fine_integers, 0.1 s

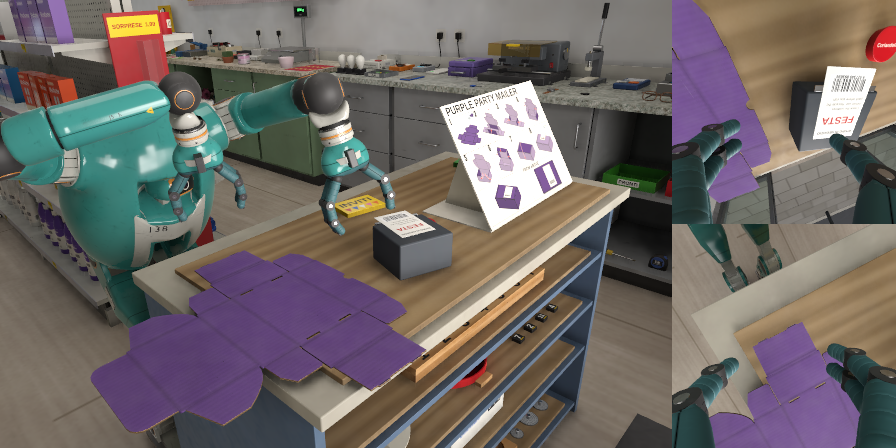R 461 -61 147, -13 18 -97, 42 90 11, 97, tips 0 -59 145, 12 55 146, -12 55 146. L 699 120 135, 23 15 -96, 32 92 22, 97, tips 0 59 146, 12 -55 146, -12 -55 146. Base. Camera 1320 -520 513, -67 62 -41, 69 72 -5
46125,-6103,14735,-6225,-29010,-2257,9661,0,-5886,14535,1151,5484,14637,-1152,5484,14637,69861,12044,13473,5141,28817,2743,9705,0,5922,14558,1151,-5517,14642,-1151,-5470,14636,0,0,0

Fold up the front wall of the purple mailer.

50638,-7229,12664,-9019,-27415,-3262,8043,0,-5286,14535,1151,4184,14637,-1152,4184,14637,66944,8982,10744,3331,30116,1458,8088,0,5322,14558,1151,-4217,14542,-1152,-4170,14436,-1,2,0
